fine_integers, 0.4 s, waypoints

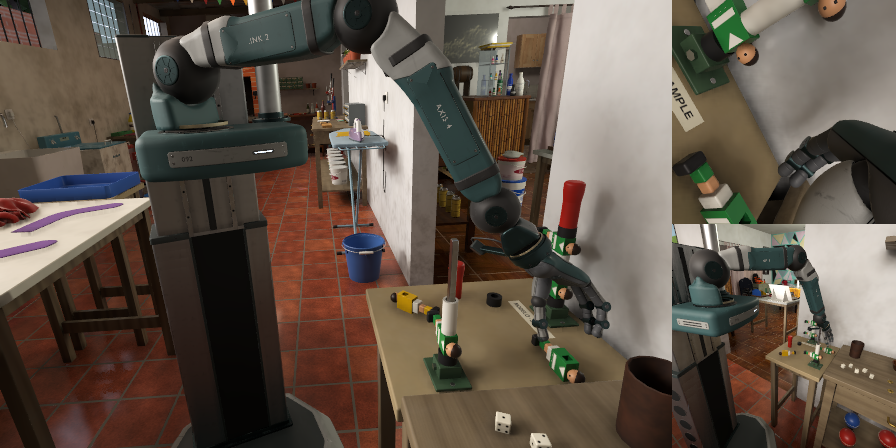R 499 508 80, 35 -10 -93, 25 97 -1, 71, tips 15 4 124, 21 90 126, 4 90 126. Base. Camera 856 -29 467, -88 34 -33, 37 93 -4
49909,50763,8013,3467,27497,-725,7077,1477,377,12439,2073,8951,12575,417,8958,12563,0,0,0

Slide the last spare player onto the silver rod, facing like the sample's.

50177,50726,8019,3237,27329,-617,5840,1477,1577,12439,2073,7951,12575,417,7758,12563,-4,0,-4
